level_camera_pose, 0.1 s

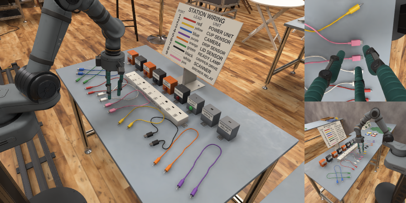R -185 592 811, -11 99 -7, -28 -10 -95, 45. Base. Camera 694, 0 62 78, 100 0 0
R454648453489599493472490405045 B500500500

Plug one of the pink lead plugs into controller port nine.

R455654452489599493475491404039
